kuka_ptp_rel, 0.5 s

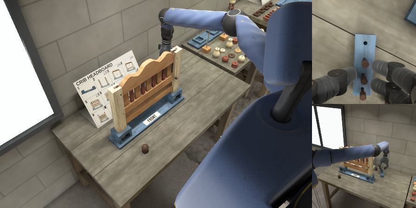R joints 86 30 -107 49 -73 13 -13, 977 -391 814, -3 6 -100, -56 82 7, 20, tips 0 -22 177, 15 20 178, -15 21 178. Torso joints 732. Base. Camera -76 416 1889, 55 -39 -74, -57 -82 1

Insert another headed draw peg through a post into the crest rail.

PTP_REL {A1 -2.24, A2 -1.44, A3 -0.56, A4 -2.70, A5 1.55, A6 -0.43, A7 -0.78}
